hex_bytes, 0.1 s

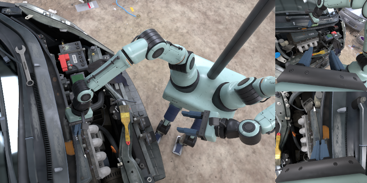R -167 983 309, -18 91 -38, -85 -34 -40, 5. L 242 818 303, -80 52 32, 33 -7 94, 55. Camera 1982, 8 89 46, 100 -9 0

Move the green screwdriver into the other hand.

84B7457A37FD871733FFC7F58058BD8017757F46A3
